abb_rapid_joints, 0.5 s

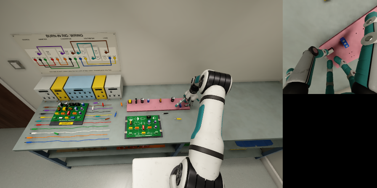R joints 23 63 72 0 45 -23, 656 -248 60, 0 0 -100, 100 0 0, 24, tips 0 -20 146, 112 -36 129, 12 16 146, -12 16 147, -113 -37 129. Torso joints 828. Base. Camera 22 182 922, 66 -3 -75, -4 -100 0
MoveAbsJ [22.7,62.7,72.5,0.2,44.8,-23.0], vmax, fine, tool0;
g_MoveTo 23.7;
Set_thumb [0.0,-19.7,146.3];
Set_index [112.3,-36.2,129.2];
Set_middle [11.8,16.3,146.4];
Set_ring [-11.6,15.8,146.6];
Set_little [-112.6,-36.6,129.2];
Set_torso [827.7];
Set_base [0.0,0.0,0.0];

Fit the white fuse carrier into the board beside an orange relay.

MoveAbsJ [22.5,62.6,72.7,0.2,44.7,-22.8], vmax, fine, tool0;
g_MoveTo 23.4;
Set_thumb [0.0,-19.6,146.3];
Set_index [112.0,-36.3,129.2];
Set_middle [11.8,16.5,146.4];
Set_ring [-11.9,15.3,146.6];
Set_little [-112.2,-36.1,129.8];
Set_base [0.0,0.1,0.0];
